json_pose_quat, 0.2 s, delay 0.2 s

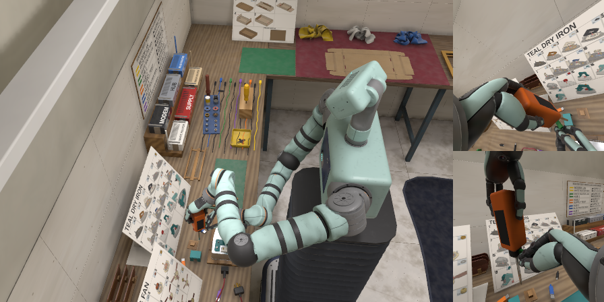R 460 111 207, 68 48 -55, 68 -69 25, 0, tips 12 34 104, 20 39 105, 5 42 105. L 492 126 290, 1 -3 -100, -86 -52 0, 36, tips 13 -14 105, 20 -63 105, 5 -63 105. Base. Camera 283 881 1487, 9 -67 -74, -99 -12 -1
{"right": {"position": [0.460, 0.111, 0.207], "rotation": [0.071, -0.791, -0.389, -0.467], "gripper": 0.000, "thumb": [0.012, 0.034, 0.104], "index": [0.020, 0.039, 0.105], "middle": [0.005, 0.042, 0.105]}, "left": {"position": [0.492, 0.126, 0.290], "rotation": [0.009, 0.871, -0.491, 0.011], "gripper": 0.036, "thumb": [0.013, -0.014, 0.105], "index": [0.020, -0.063, 0.105], "middle": [0.005, -0.063, 0.105]}, "base": [0.000, 0.000, 0.000]}

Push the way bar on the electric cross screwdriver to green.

{"right": {"position": [0.437, 0.098, 0.206], "rotation": [0.072, -0.791, -0.389, -0.466], "thumb": [0.012, 0.038, 0.103], "index": [0.020, 0.040, 0.105], "middle": [0.005, 0.040, 0.105]}, "left": {"position": [0.491, 0.126, 0.291], "rotation": [0.009, 0.871, -0.491, 0.010], "gripper": 0.021, "thumb": [0.015, -0.040, 0.098], "index": [0.020, -0.051, 0.103], "middle": [0.005, -0.048, 0.101]}}
